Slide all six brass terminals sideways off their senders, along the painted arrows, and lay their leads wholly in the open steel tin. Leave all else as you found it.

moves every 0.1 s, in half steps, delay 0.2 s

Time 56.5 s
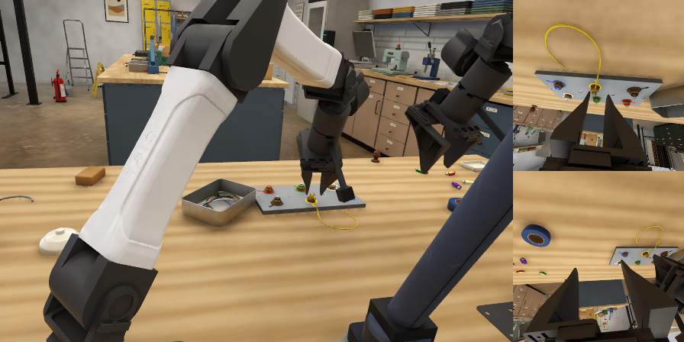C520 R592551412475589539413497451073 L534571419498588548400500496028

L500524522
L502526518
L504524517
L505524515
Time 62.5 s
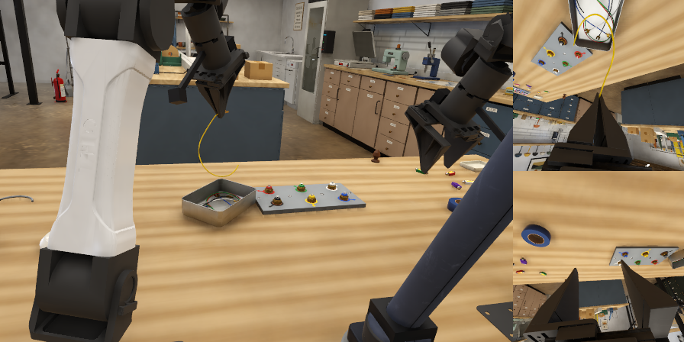C520 R592551412475589539413497451073 L485536427532585542417503556002

hold
L500512500
L500524500496500500500
L502548501
L500568500496500500500
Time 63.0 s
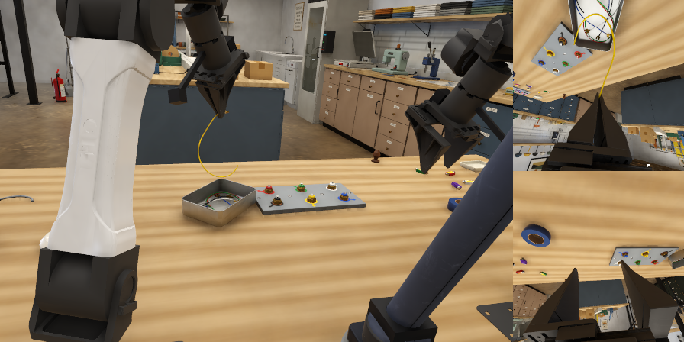C520 R592551412475589539413497451073 L485536427532585542417503556002

L501590496495500502500
L505598493495500502500
L509600493496500505500
L511598493
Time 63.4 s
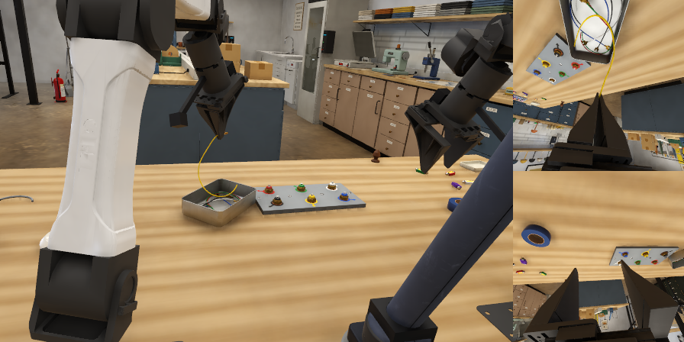C520 R592551412475589539413497451073 L486549427531587539418505556002

L511598493497500503500
L509598493
L507594494495500502500
L503584493
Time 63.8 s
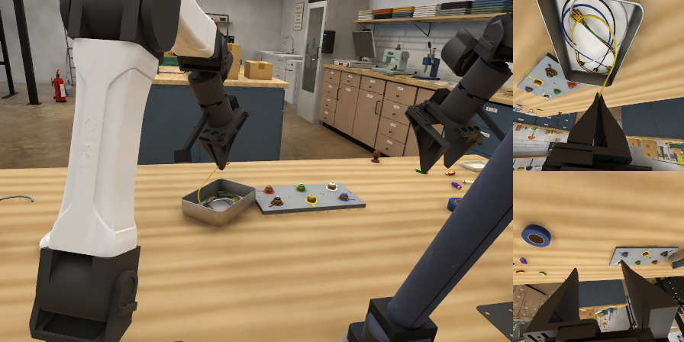C520 R592551412475589539413497451073 L487565426530588538417504556002

L500566496
L500546496497500501520
L503528499
hold
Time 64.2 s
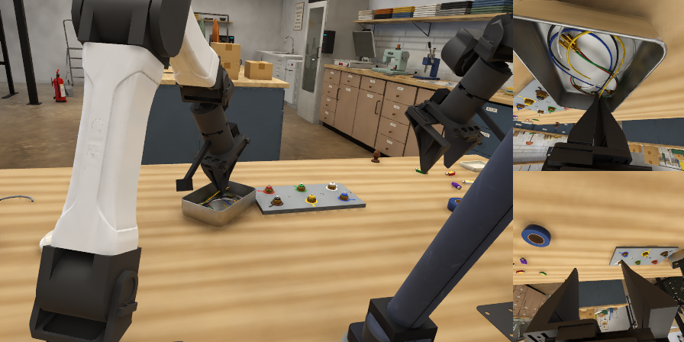C520 R592551412475589539413497451073 L488578426529589536418504556002

hold
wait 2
L500494496
L498478493
L495444490
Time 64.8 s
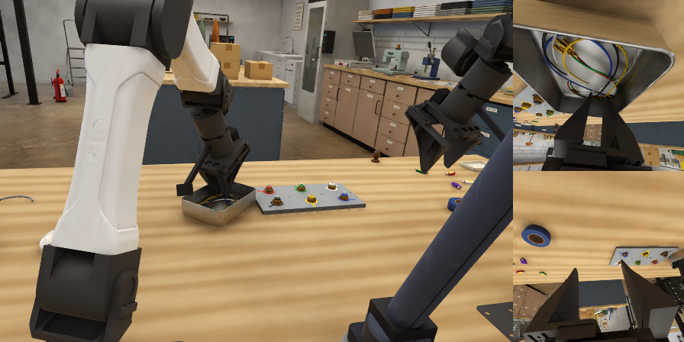C520 R592551412475589539413497451073 L488580426529589536418504556022

L490408486502498501510
L475388471504492501500
L454390453504484501513
L428416430501476503500
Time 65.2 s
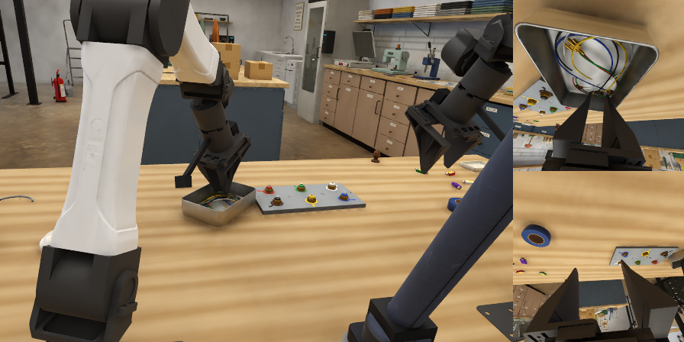C520 R592551412475589539413497451073 L487573424529589534417505556032

L412442415499468504514
L405466402495466502500
L405472400495464502512
L409476401495466502500
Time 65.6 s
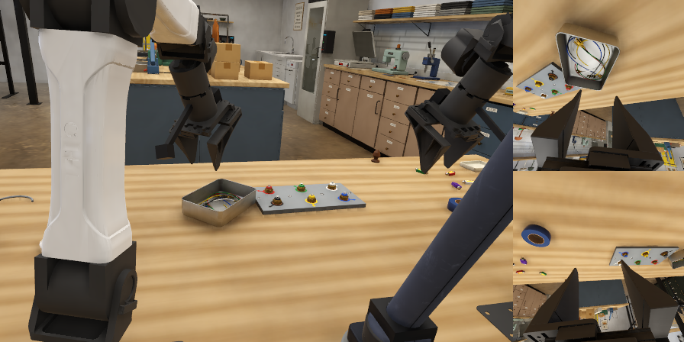C520 R592551412475589539413497451073 L476558414523589540411503546059

L417476409495468502504
L436482427495474502500
L456488447497482501500
L476494467
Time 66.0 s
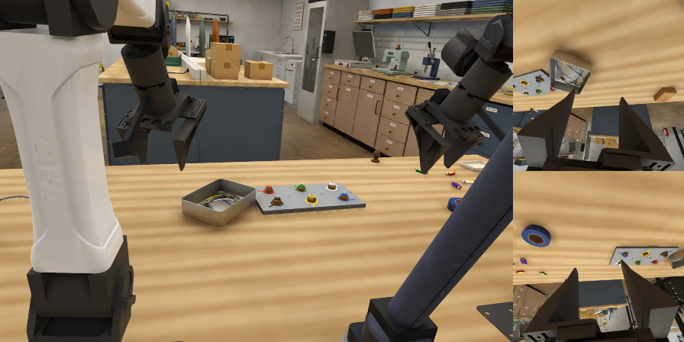C520 R592551412475589539413497451073 L461553398513590541404502527075

hold
hold
hold
hold
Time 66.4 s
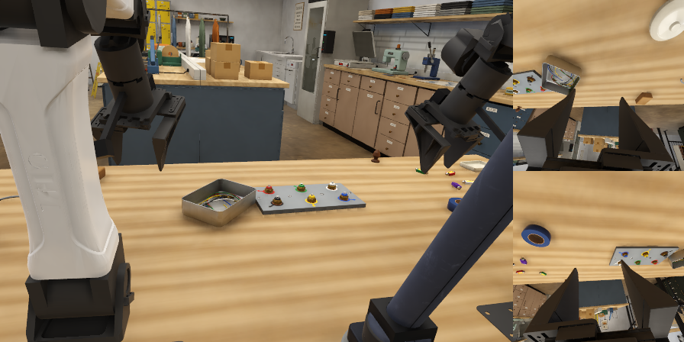C520 R592551412475589539413497451073 L455551392510590541402502519075

L498500495
hold
hold
L500500496498500499500
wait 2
L501500498
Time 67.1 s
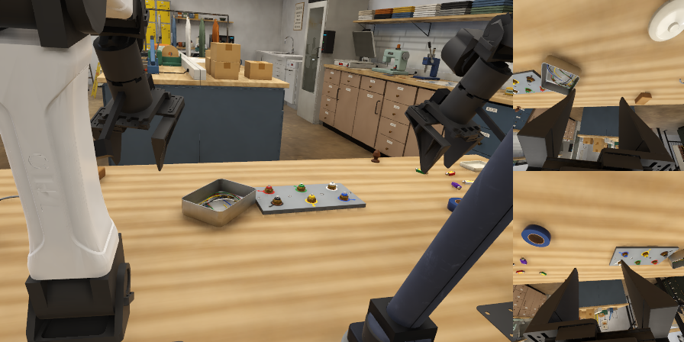C520 R592551412475589539413497451073 L455552392509591541402502519075

hold
hold
hold
hold
